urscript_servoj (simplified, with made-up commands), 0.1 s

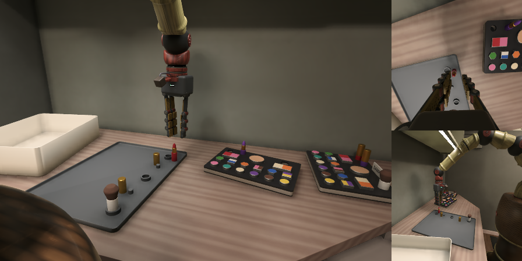R joints -10 45 20 68 -1 46 19, 734 129 113, 0 -1 -100, -14 -99 1, 30. Torso joints 365. Base. Camera 80 -189 350, 89 34 -31, 37 -93 2
servoj([-0.1821, 0.7888, 0.3529, 1.1878, -0.0117, 0.8037, 0.3352])
rq_move(197)
set_torso([0.365])
set_base([0.000, 0.000, 0.0000])

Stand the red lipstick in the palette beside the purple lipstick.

servoj([-0.1946, 0.7943, 0.3612, 1.1910, -0.0030, 0.7884, 0.3419])
set_base([0.000, 0.000, 0.0002])
